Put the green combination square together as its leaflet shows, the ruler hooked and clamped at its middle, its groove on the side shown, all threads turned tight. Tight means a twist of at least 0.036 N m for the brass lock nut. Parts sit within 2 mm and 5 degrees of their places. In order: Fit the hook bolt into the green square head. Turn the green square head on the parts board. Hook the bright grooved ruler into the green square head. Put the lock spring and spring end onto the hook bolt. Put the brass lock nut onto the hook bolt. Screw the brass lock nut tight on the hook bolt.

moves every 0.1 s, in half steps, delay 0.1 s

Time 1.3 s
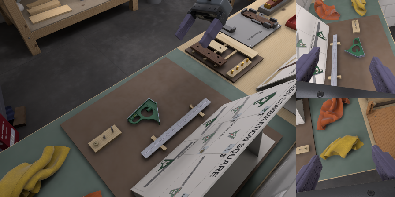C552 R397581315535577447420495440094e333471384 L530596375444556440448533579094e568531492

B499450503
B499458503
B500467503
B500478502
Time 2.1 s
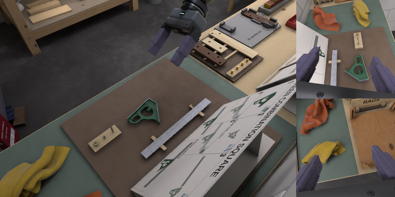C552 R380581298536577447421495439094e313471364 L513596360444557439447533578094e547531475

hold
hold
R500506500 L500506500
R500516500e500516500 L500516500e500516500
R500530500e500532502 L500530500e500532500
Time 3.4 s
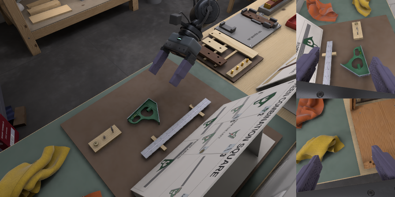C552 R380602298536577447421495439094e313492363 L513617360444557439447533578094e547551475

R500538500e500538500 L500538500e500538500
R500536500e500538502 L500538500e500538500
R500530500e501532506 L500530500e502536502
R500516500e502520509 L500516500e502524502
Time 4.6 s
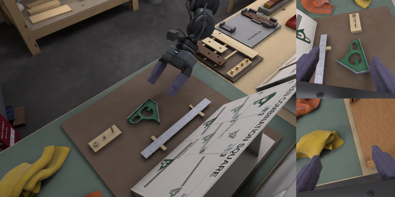C552 R381615299534578448418497442094e313504361 L509628359444560443448527581094e546560471

R528588525512526492500 L422536494550502495500
R546600537515528495500 L415540497560500485500
R563598544513524496500 L424538504568496474460
R578588551511518496500 L446526508566488461460
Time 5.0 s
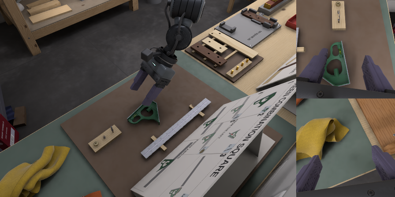C552 R391635307528582450409506459094e312528347 L492636358451584475448495585051e538554446

R589572555507512497500 L471514513560482452500
R603556560502504500500 L496496511551478442500
R611540559496498501500 L515482509540476436500e387428398
R616520556490492498500 L524482504527478442500e393424421
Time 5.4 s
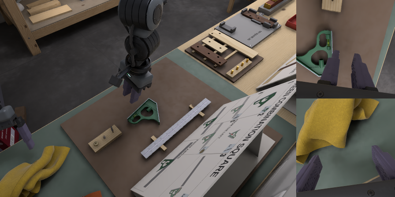C552 R412648320526582450407507463094e319565341 L489636360490599507431488571025e518541421

R616506554486488497500 L526490503517482454500e409446444
R596496544486488497500 L520502504509490473500e445476469
R573488534489490496500 L511512504504496489500e476494487
R558486525489490496500 L506516503e491502494
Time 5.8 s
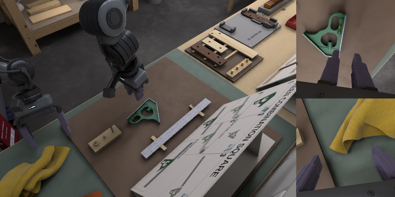C552 R433648330532577445411505455094e332586341 L494636361512598516423499564025e505534413

R556484525489490496500 L504516501501500496500
R551482522489490496500 L504512501
R543482520489490494500 L500510502
R539482517491492494500 L500506500
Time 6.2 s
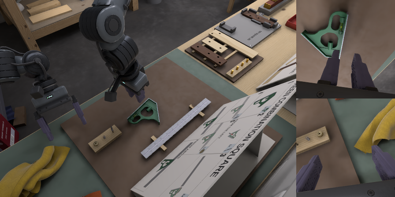C552 R443645334538571441414504449094e341583335 L494638362514598517423500564025e504535413

R538482517491492496500 L502506500
R537484519491492496500 L502506502
R538482517489492496500 L500506502
R552472526485486493500 L500504500
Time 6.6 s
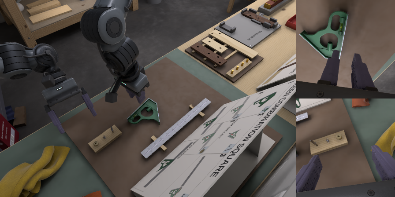C552 R453640339545564438418503443094e361570324 L494640362514598516423500564025e504536413

R574458540479480490500
R571456535480482488500
R548470527485488491500
R522484514492494497500
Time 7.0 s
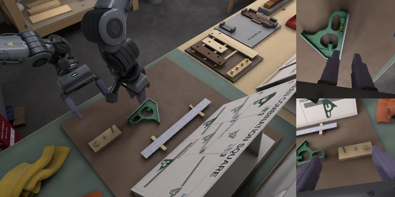C552 R466632346558551436426501433094e386558321 L495640362514598516423500564025e504536413

hold
R500500500
hold
hold
hold
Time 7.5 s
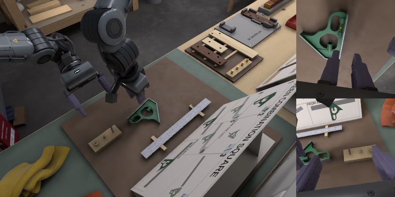C552 R467631347558550436426500432094e387558321 L495640362513598516423500564025e504536413

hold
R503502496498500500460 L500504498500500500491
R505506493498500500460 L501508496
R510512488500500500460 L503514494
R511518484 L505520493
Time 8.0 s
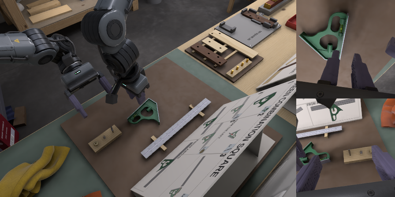C552 R468632346558550436426500432094e389557321 L495641361513598516423500564025e503538412

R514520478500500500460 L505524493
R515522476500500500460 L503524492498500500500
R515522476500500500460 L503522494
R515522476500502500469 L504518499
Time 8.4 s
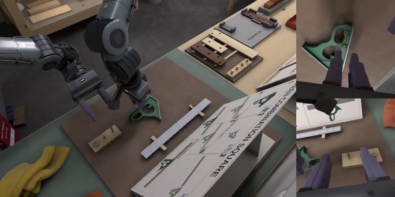C552 R471637341558550436426500433041e394553322 L496647360513598516423500564016e502542411

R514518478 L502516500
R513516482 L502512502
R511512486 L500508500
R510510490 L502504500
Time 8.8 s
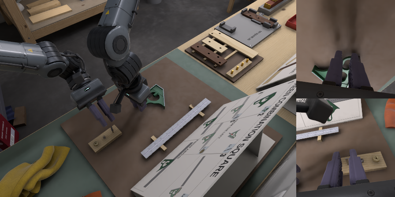C552 R475641336558550435426500433017e398553323 L496650360513598516423500564016e502544411

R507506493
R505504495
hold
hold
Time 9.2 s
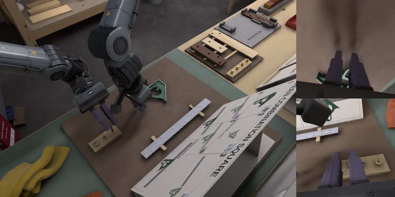C552 R476642335558550435426500433017e398553323 L496650360513598516423500564016e502544411

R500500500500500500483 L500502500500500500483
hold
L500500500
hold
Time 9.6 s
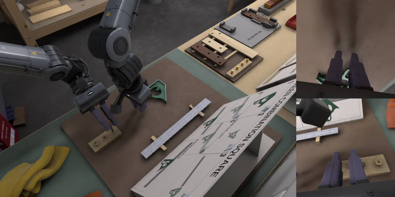C552 R476642335558550435426500433009e398553323 L496650360513598516423500564016e502544411

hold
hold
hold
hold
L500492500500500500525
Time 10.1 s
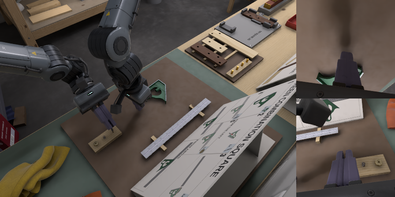C552 R476642335558550435426500433004e398553323 L496650360513598516423500564000e502544411

L502484502
L504478511500502500500
L507474526500504500500
L516476548500508500500
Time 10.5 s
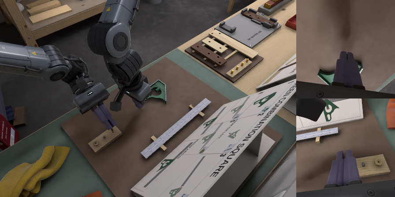C552 R476642335558550435426500433004e399553323 L497646362514598515424500565015e506540413

L523482565500510500500
L525490572502508500500
L524494568502508500500
L517496552500508500500
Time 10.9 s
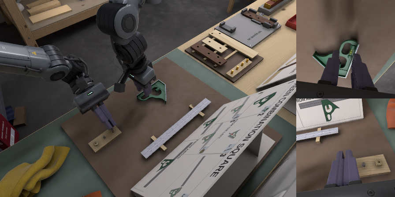C552 R476642335558550435426500433004e398553323 L501643376515598515428500570025e518533422

L510498534
L505498515
hold
hold
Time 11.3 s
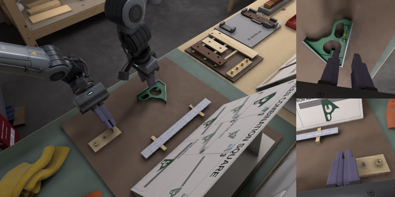C552 R476642335558550435426500433004e398553323 L503642382515598514430501572025e521532426

hold
L500506500500502500492
L502510502
L504516503
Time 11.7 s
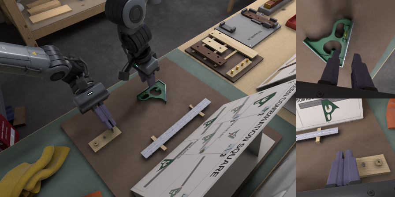C552 R476642335558550435426500433004e398553323 L504643382515598514431501572025e521532425

L504520503
L504522503
L503520505
L504516503
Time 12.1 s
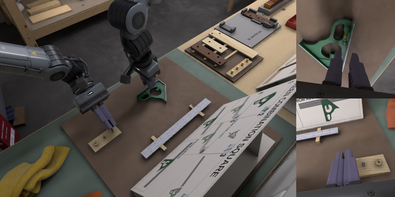C552 R476642335558550435426500433004e398553323 L504648383515598514431500572017e522536425

L502514500
L500510500
L500506502
hold
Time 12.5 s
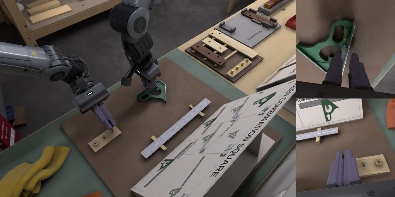C552 R476642335558550435426500433004e398553323 L505650383515598514431500572017e522537425

hold
L500500500502500500483
hold
hold
hold
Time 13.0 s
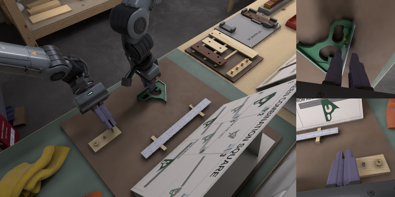C552 R476642335558550435426500433004e398553323 L505650383515598515431500572009e521537425

hold
hold
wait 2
R500496500 L500494500
R500492500 L500488500
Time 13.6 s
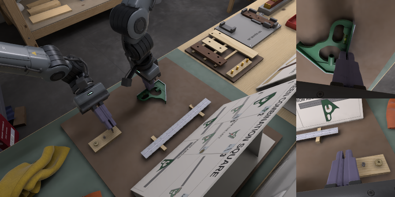C552 R476642335558550435426500433004e398553323 L505650383515598515431500572002e521537425

R500488500502500500500 L502478498500494500500
R502486500506502501500 L501474496500486500500
R504488499512506502500 L501478492500476500500
R508492499520510502500e433578502 L500484490500464500500
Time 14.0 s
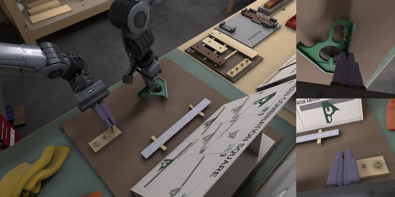C552 R476639335556552436425501434004e393555322 L505645383514598516426500567002e522535426

R509496496522510500500e439584513 L500490490500460500500
R508498489522512502500e459588525 L502494490500462500500
R504504489526514505500e485582528 L499500492500464500500
R508502489526516503500e509562528 L502498490500464498500
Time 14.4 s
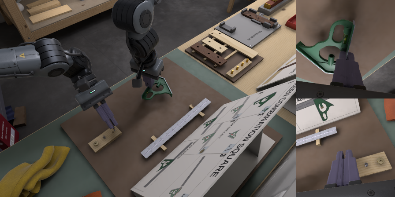C552 R478639334549566443418512443004e380578326 L505644380508598519408500540002e522537425

R510506490529518505500e527546521 L501498486500458500500
R512510488541524508500e546516513 L499498484500444500500
R514512488553530510500e555478498 L502500480500430500500e496506497
R516510489557532511500e551452487 L500498476498424500500e498504502
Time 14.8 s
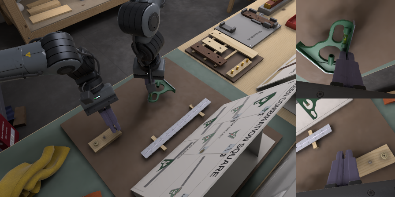C552 R480641332538581456411521460004e385583329 L505644378501598521400500505002e522540425

R518508489559532509500e544440484 L500496476498424500500e506516503
R518508493559530509500e537440487 L500498478500424500500e505510505
R520506493559530509500e538444491 L500498476500424500500e505508505
R521504494559530509500e541452497 L501498474500424500500
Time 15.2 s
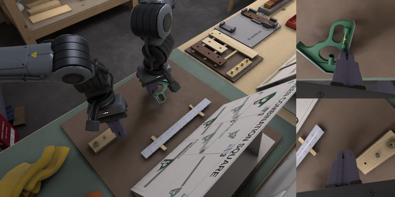C552 R484643329523597493403523498004e397569326 L505643371488598517418500443002e523542426

R521502494557530509500e544458504 L502498476500422500500
R521502494557532509500e551464511 L502498476500422500500
R521502494555530508500e560472519 L503498474500424500500
R521500498548524507500e564482526 L503498474500424500500
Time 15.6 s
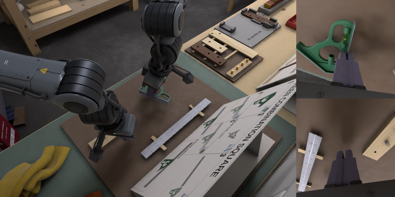C552 R489644328518594530405509528004e409561328 L506643366480598507464500407002e526548429

R518500503536518505500e556490527 L503498474500424500500
R515504509522512502500e533496518 L503498474500422500500
R510506510510506502500e518500512 L503498474500422500500
R506506509504502501500 L505498474500424500500
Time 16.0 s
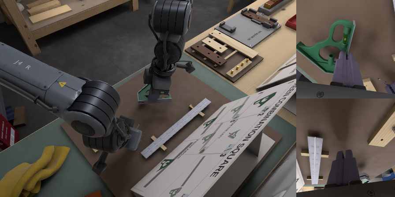C552 R492644329519587545408500538004e417560333 L506642360480598495523500403002e529553433

R505504507 L505498472500424500500
L505498472500422500500
L507498475500424500500
L508498479500430500500
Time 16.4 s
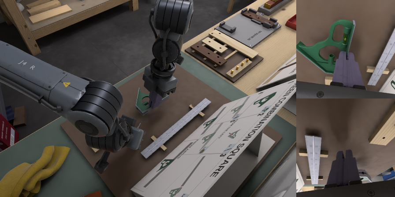C552 R493645330520587546408500539004e418560333 L508642354486598485573500431002e530558435

L506498481500442500500
L503498486500458500500
L501498492500474500500
L503500496500488500500
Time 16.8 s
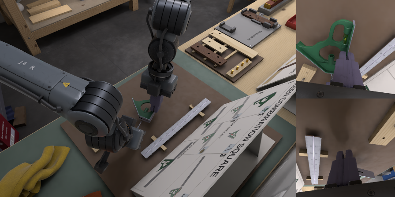C552 R493645330520587546408500538004e418560333 L509642351492598481592500460002e529560434

hold
hold
hold
R501502504500502500500
R503504507
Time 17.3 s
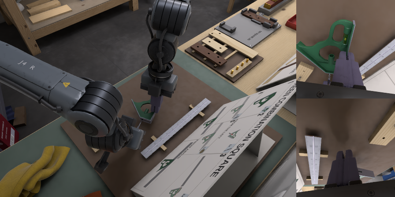C552 R493645330520587546408500538004e418560333 L509642351492598481592500461002e529560434

R503502507
R503500507
R503500507
hold
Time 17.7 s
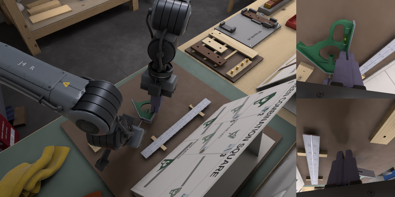C552 R493645332520587546408500539004e417561333 L509642351492598481592500461002e529560434

R503498505
R503500505
R503500507
R503500507
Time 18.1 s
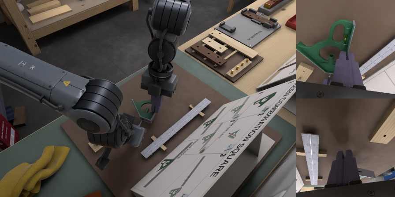C552 R494645332520587545408500539004e417561333 L509642351492598481592500461002e529560434

R504498511
R506498513
R500500500500500500500 L500500500500500500500
R500500498502500498500
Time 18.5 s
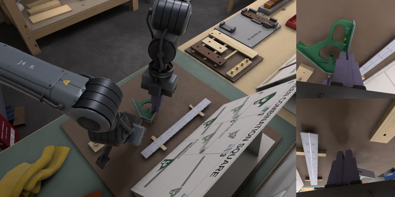C552 R494645333520587545408500540004e416561332 L509642352492598482592500460002e529560434

R500500498
hold
hold
hold
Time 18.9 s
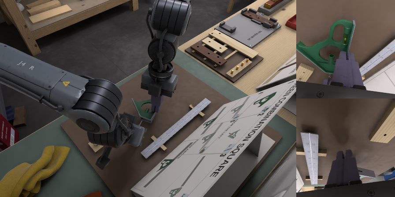C552 R494645332520587546408501540004e416561332 L509642351492598482592500460002e529560434

hold
R498502498502500500500
R497504495504500499500
R498502500
R501500504
hold
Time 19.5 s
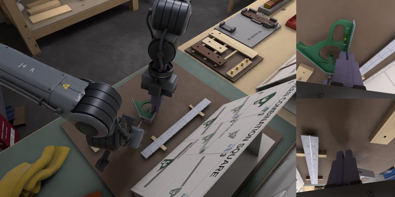C552 R494646332521586547408500540004e417562333 L509642351492598482592500460002e529560434

R504500503
R502502502
R499502504
L498498498
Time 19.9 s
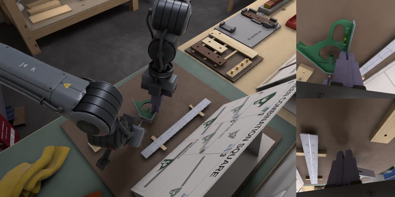C552 R494646333521586547408500540004e417562333 L509642352493598482592500460002e529560434

R499498504
hold
R506498503
R505500505
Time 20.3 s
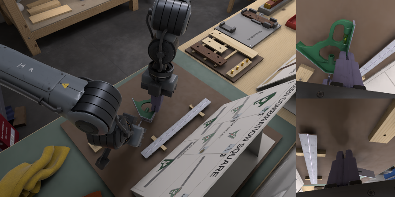C552 R494646333521586547408500540004e417562333 L509642352492598482592500460002e529560434

R505502505
R503502507
R503500507
R504498511
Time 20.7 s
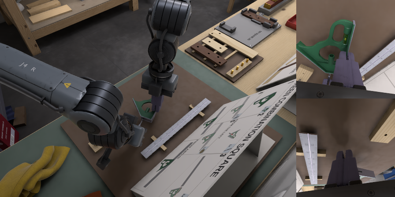C552 R494646333521586547408500540004e417562333 L510642352493598483592500460002e529560434

R506498513
R509500518
R500500500502500500500 L500500500500500500500
hold
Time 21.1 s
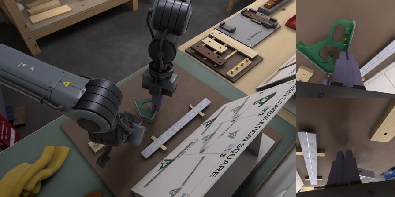C552 R494646334520586546408500540004e417562333 L510642353493598484591500460002e529559434

L498500498
hold
hold
hold
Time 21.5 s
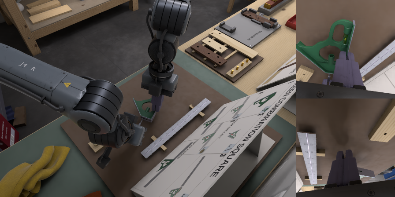C552 R494646334520586547408500540004e417562333 L510642352493598483592500460002e529560434

R500500498500500498500
R499502496503500496500
R499504496
R500502500
R503500505
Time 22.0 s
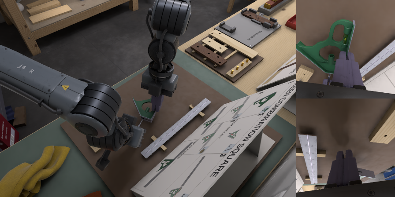C552 R494647333522585548408501540004e416562333 L509642352493598483592500460002e529560434

R504502503
hold
R500500502
R497498504
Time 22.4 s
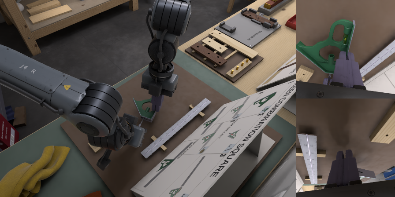C552 R494647333522585548408501540004e416563333 L510642352493598483592500460002e529560434

R500496502
R504496503502500500500
R506498501
R504502503
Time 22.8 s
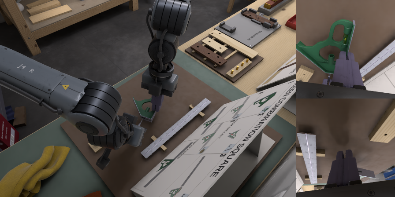C552 R494646334521585548408500540004e417562333 L510642352493598484592500460002e529559434

hold
R499502504
R499500504
R499498504
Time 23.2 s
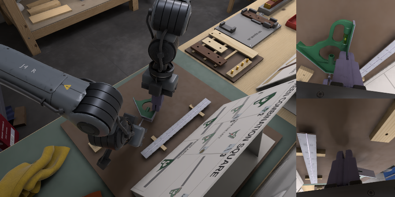C552 R494646334521585548409500540004e416563333 L510642353493598484591500460002e529560434

R504498503
R506500503
R505502505
R501502506
